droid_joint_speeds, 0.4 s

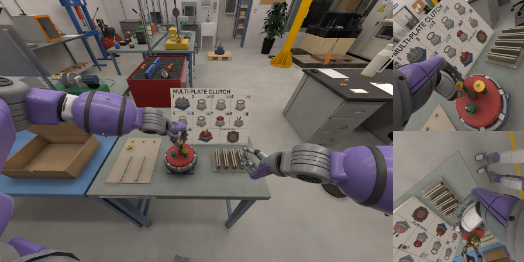R joints 89 57 -108 128 49 -44 -125, 410 -91 1020, 75 57 -33, -36 -6 -93, 14, tips 14 23 124, 24 50 125, 7 52 125, -10 43 56. L joints 98 57 -117 116 41 -45 66, 442 184 981, -1 1 -100, -96 28 1, 17, tips 14 -31 124, 25 -62 125, 6 -63 125, -10 -40 59. Torso joints 539. Base. Head 14 45. Camera 83 20 1437, 69 17 -70, 24 -97 0

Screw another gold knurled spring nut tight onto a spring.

[0.00, 0.00, 0.00, 0.00, -0.01, 0.00, 0.01, 0.86, 0.000, 0.000, 0.000, 0.000, 0.000, 0.000, 0.000, 0.000, 0.000, 0.000, 0.000, 0.000, 0.51, -0.15, -0.67, -0.32, 1.46, 0.89, -1.99, 0.98, 0.002, 0.000, 0.002, 0.000, 0.000, 0.000, 0.000, 0.001, -0.002, 0.000, -0.002, -0.004, 0.001, 0.000, 0.000, 0.000, 0.00, 0.00]
